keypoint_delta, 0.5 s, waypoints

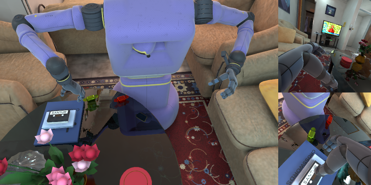R -339 678 633, -47 88 -3, 88 47 7, 63, tips 17 1 105, 26 80 106, 7 80 106. L 336 613 606, -78 52 -34, -26 23 94, 83, tips 17 11 104, 26 -92 107, 7 -92 107. Camera 814, -1 72 69, 100 2 0

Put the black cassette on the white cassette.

R511489523487492500514507502t500492500i500509500m500509500 L500500500
